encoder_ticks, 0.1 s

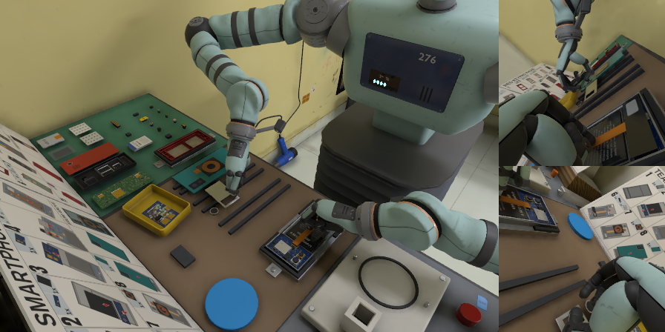R joints 54 74 -59 136 52 -68 79, 446 -170 36, 7 3 -100, 90 44 7, 7, tips 14 26 90, 15 54 92, 5 36 62. L joints 46 50 -53 122 68 -39 10, 414 5 28, 9 -40 -91, -31 86 -41, 0, tips 18 -37 67, 15 -40 104, 5 -37 62. Torso joints 163. Base. Camera 804 197 537, -56 -52 -64, -69 73 1
2664,2886,1375,3593,2641,1270,2948,7,14,26,90,15,54,92,5,36,62,2569,2614,1448,3440,2818,1602,2160,0,18,-37,67,15,-40,104,5,-37,62,163,0,0,2048

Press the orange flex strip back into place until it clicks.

2625,2892,1391,3616,2605,1194,3072,6,14,26,90,14,54,92,5,36,63,2564,2615,1444,3432,2818,1611,2147,0,18,-37,67,14,-41,104,5,-37,63,163,0,0,2048
